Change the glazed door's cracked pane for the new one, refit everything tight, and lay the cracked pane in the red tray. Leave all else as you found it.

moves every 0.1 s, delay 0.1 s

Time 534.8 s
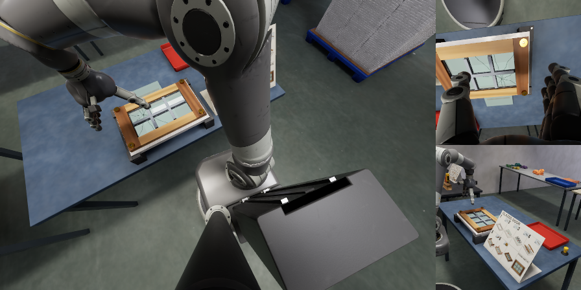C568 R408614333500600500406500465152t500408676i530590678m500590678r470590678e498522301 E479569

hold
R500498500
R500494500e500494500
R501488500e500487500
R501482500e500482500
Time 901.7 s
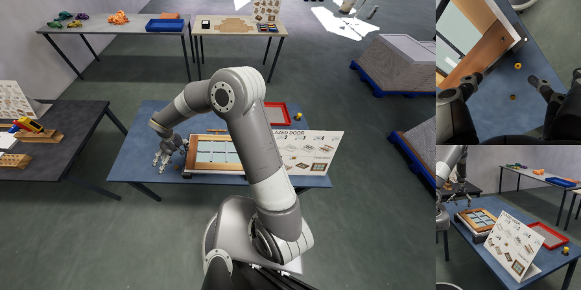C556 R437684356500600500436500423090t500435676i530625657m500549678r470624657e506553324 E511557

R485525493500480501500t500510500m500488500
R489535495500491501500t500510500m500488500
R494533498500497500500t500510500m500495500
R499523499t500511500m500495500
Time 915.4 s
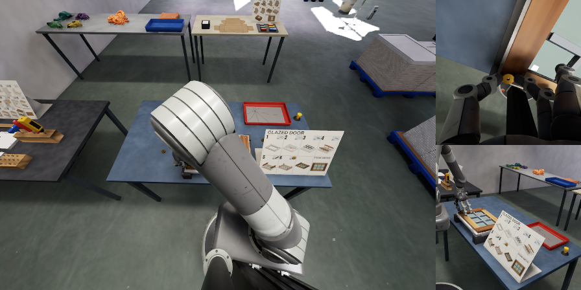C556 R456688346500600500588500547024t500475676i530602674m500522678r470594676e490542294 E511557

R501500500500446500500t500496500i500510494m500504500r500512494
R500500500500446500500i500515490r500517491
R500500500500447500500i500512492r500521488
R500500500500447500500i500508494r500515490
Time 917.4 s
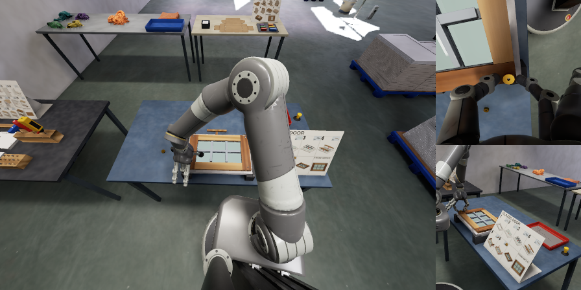C556 R456688346500600500495500400031t500472676i530625657m500526678r470625657e521547323 E511557

R500500500500450500500
R500500500500466500500t500506500m500494500
R500500500500487500500t500503500m500499500
R500500500t500505498i500498501m500491497r500498501
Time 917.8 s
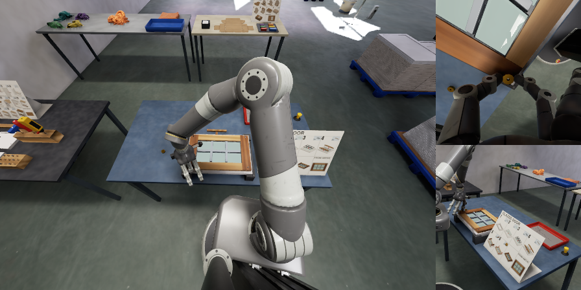C556 R456688346500600500545500411022t500476677i530625657m500522679r470625657e524549327 E511557

Rt500511496i500495505m500482493r500493506
Rt500516493i500493506m500474488r500493506
R500500500500516500500i500492506r500492506
R500500500500537500500t500516494i500492506m500474489r500492506
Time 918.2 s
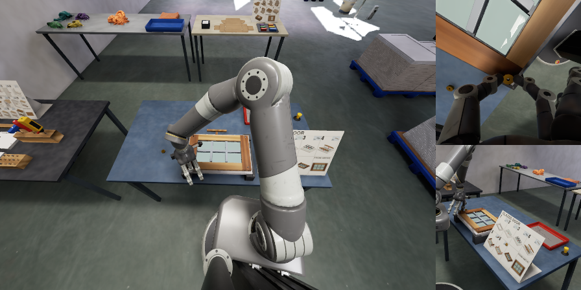C556 R456688346500600500536500407018t500478675i530618663m500520678r470617663e523549326 E511557

R500499500500549500500i500492506r500492506
R500499500500553500500i500492505r500492505
R500500500500553500500i500492505r500492505
R500499500500553500500i500492505r500492505
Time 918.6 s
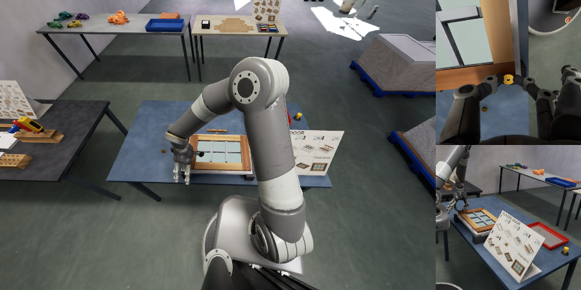C556 R456688346500600500458500409018t500478675i530607670m500520678r470607670e518546321 E511557

R500499501500553500500i500492505r500492505
R501500501500553500500i500492504r500492504
R501500501500553500500
R501499501500554500500r500496502
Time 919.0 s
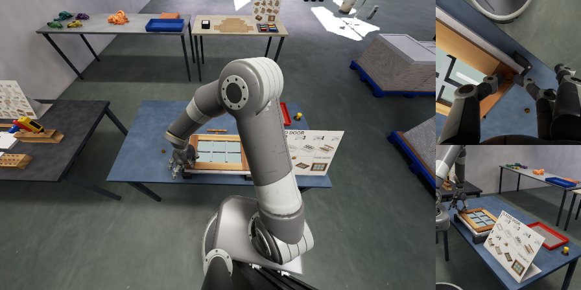C556 R456688346500600500405500470018t500479675i530598675m500520678r470598675e512543316 E511557

R501499501500554500500i500496501r500497501e484495484
R501500501500553500500
R501500501500553500500
R502499501500553500500
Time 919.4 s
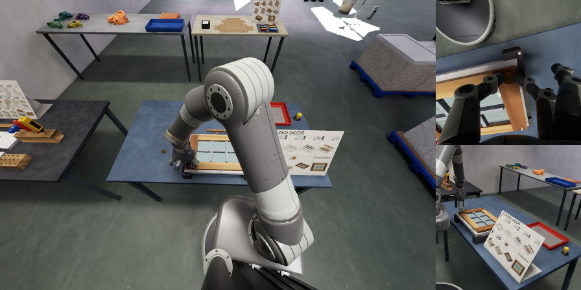C556 R456688346500600500414500551018t500479675i530594676m500520678r470595676e506542310 E511557

R502500501500553499500
R502500501500553499500
R502500501500553500500
R502500500501553500500
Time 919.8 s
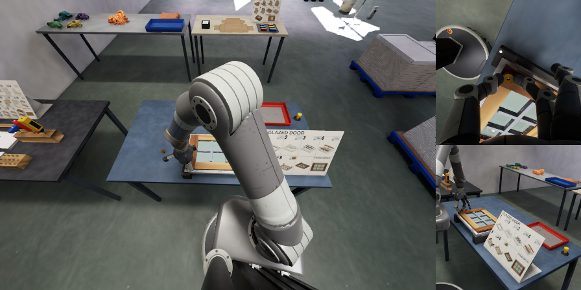C556 R456688346500600500479500598018t500478676i530594676m500519678r470595676e500541304 E511557

R502500500501553499500
R502500500500553500500
R503500500500553500500
R502500500500553500500t500515494m500476489
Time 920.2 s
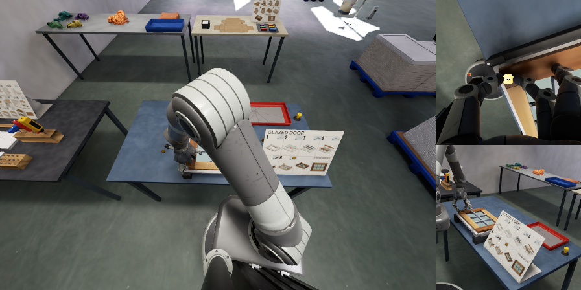C556 R456688346500600500559500581018t500478676i530594676m500519678r470595676e494541298 E511557

R502500499500553499500t500508498m500488496
R502500499500553499500t500500499m500501500
R501500499500524500500t500499500m500502500
R501500499500479500500t500498500m500503500
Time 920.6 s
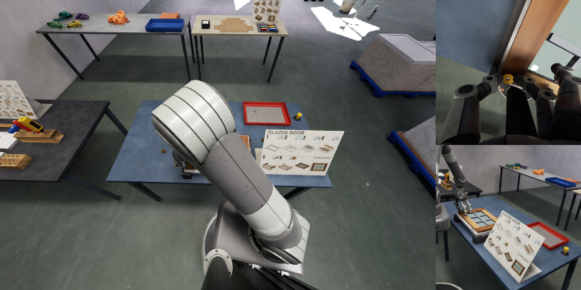C556 R456688346500600500596500529022t500476676i530594676m500521678r470595676e489542293 E511557

R502500500500453500500t500497500m500503500
R501500500500447500500t500495500i500510495m500505500r500510495
R501500499500446500500i500516492m500504500r500517491
R500500500500446500500i500522488r500517490
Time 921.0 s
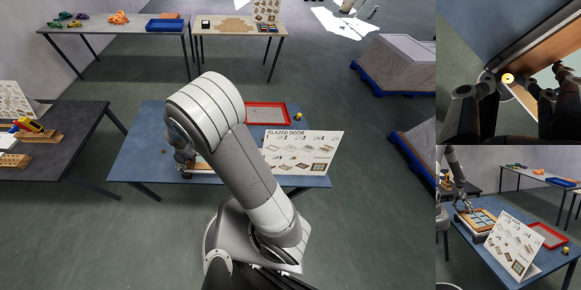C556 R456688346500600500548500588030t500472676i530602672m500526678r470603672e495541299 E511557

R500500500500447500500t500499500i500516490r500516489
R500500500500447500500i500513490r500513491
R500500500500447500500t500501500i500506495r500509493
R500500500499447500500i500508493r500506495
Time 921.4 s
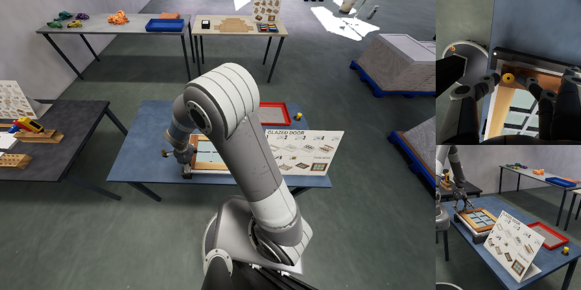C556 R456688346500600501467499594032t500471676i530618663m500526678r470622659e501541305 E511557

R500500500499447500500i500508493
R501499500500447500500i500505496r500505496
R501499500500447500500
R500500500500448500500i500501499
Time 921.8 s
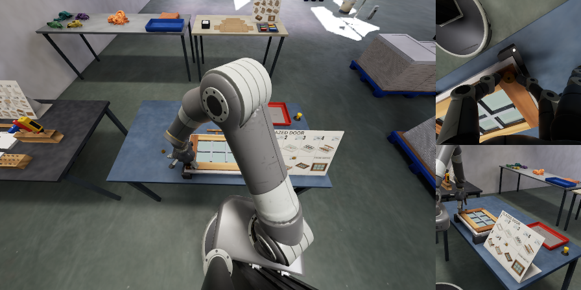C556 R456688346500600500408500538031t500472676i530624657m500527678r470623658e507542311 E511557

R500500500500448500500
R500500500499447500500
R500500500499447500500
R500500501500447500500
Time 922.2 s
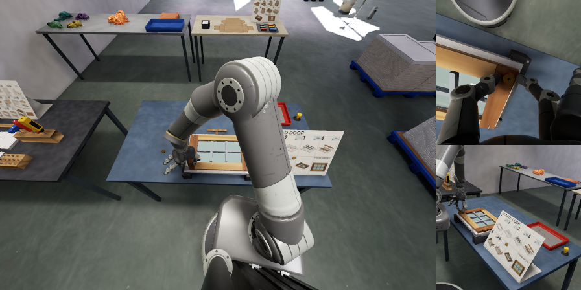C556 R456688346500600500409500458031t500472676i530625657m500527678r470625657e513544317 E511557

R500500500500447500500
R500500499500447500500
R500500500500448500500
R500500500500448500500t500501500m500498500
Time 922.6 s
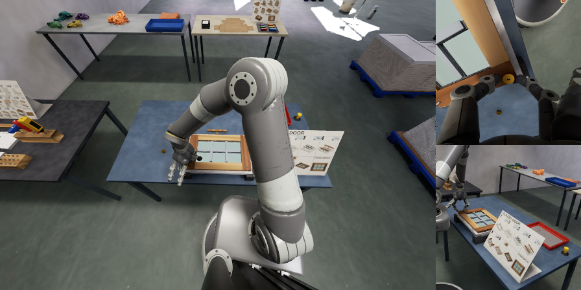C556 R456688346500600500470500405031t500472676i530625657m500527678r470625657e519546322 E511557

R500500500500448500500t500505500m500494500
R501500500500448500500
R501501500500461500500t500505500m500494500
R500500500500483500500t500505500m500494500
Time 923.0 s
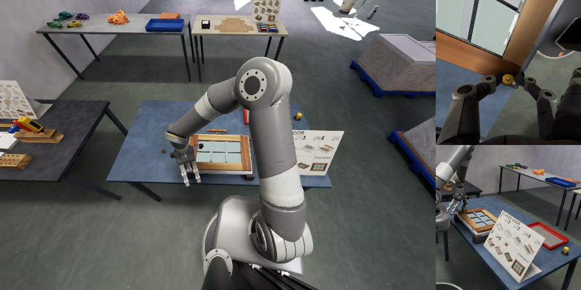C556 R456688346500600500542500409022t500476676i530625657m500522679r470625657e524549327 E511557

Rt500503499m500495498r500499501
Rt500509497i500496504m500486494r500496504
Rt500514494i500493506m500477490r500493506
R500500500500512500500t500516493i500493506m500475489r500491507
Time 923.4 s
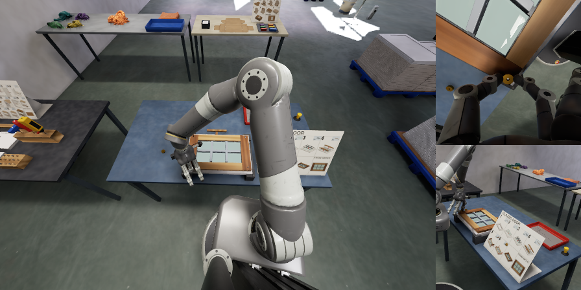C556 R456688346500600500545500411019t500477676i530622660m500520678r470621660e524550327 E511557

R500500500500533500500t500517493i500492506m500475489r500490508
R500500500500547500500t500516494i500492506r500493505
R500499500500552500500i500492506
R500499500500553500500i500492505r500498501
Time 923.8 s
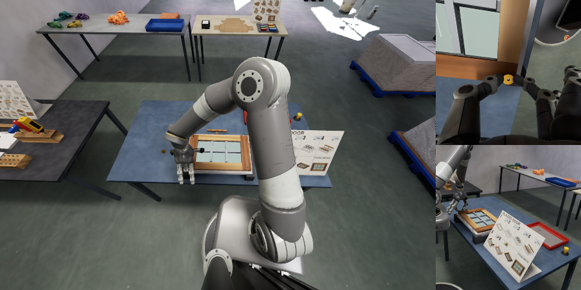C556 R456688346500600500482500402018t500478675i530612667m500520678r470609669e520547323 E511557

R500500501500553500500i500492505r500496502
R500500501500554500500i500493504r500495503
R500499501500554500500i500492504r500494503e485493484
R500500501500553500500r500494503
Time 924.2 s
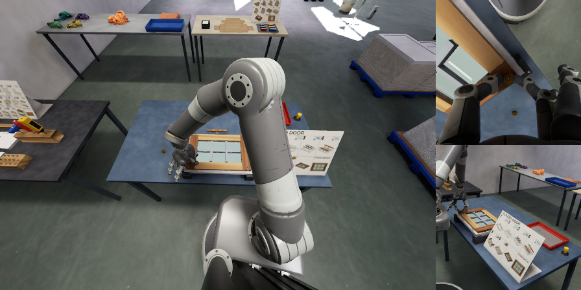C556 R456688346500600500415500448018t500479675i530603672m500520678r470604672e514544317 E511557

R501500501501553500500i500494503
R501499501501553500500i500494503r500495502
R501500501500553500500r500495502
R501500501500553500500
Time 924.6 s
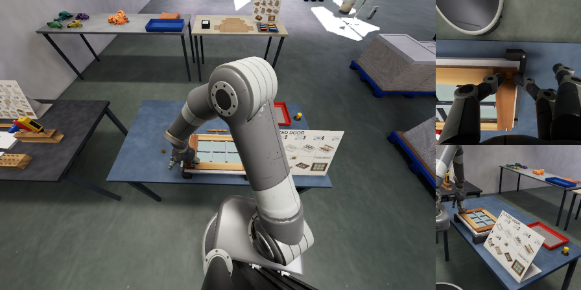C556 R456688346500600500404500528018t500479675i530596676m500520678r470598675e508542311 E511557

R502500501500553500500r500497502
R502500501500553500500
R502500501500553500500
R502500501500553500500
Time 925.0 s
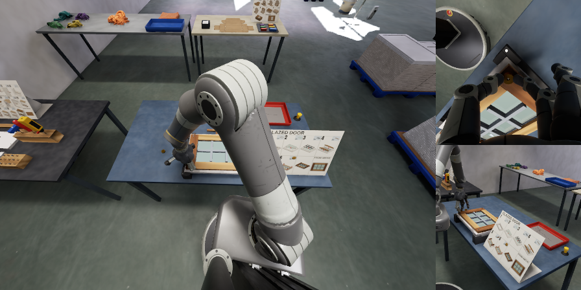C556 R456688346500600500456500590018t500479675i530595676m500520678r470595676e502541306 E511557

R503500501500553500500
R503500500500553499500
R503500500500553499500
R503500500500554500500
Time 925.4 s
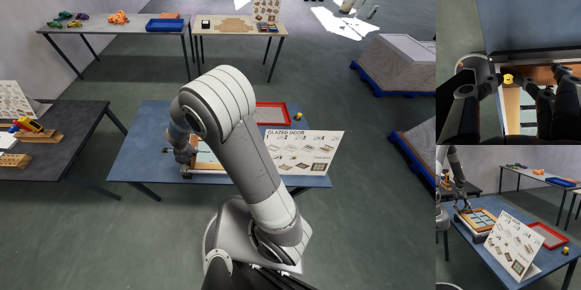C556 R456688346500600500536500593018t500479675i530595676m500519678r470595677e496541300 E511557

R503500499500554500500
R502500499500553499500t500508497m500486495
R502501499500553499500t500501500m500499500
R502500499500532499500t500499500m500501500
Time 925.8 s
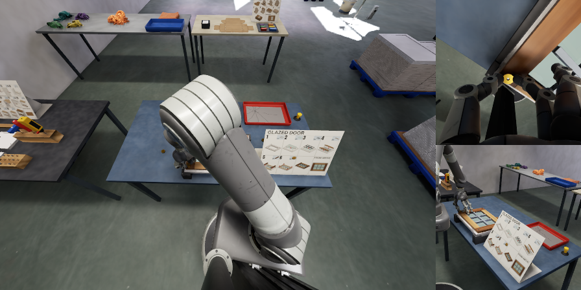C556 R456688346500600500594500535019t500478676i530595676m500520678r470595677e489542294 E511557

R502500499500488500500t500498500m500503500
R501501499500457500500t500497499m500503499
R501500500500447500500t500496500i500507497m500505500r500507496
R501500500500446500500t500496500i500517491m500504500r500517491
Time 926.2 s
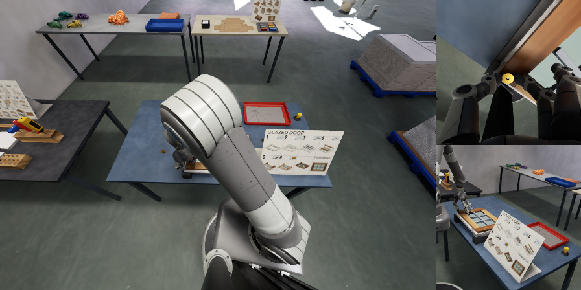C556 R456688346500600500568500573026t500474676i530596676m500523678r470596676e493541297 E511557

R500500500500446500500i500518489r500521487
R500500500500446500500t500499500i500515490r500519487
R500500500500447500500i500513490r500511491
R500500500500448500500i500511491r500510492
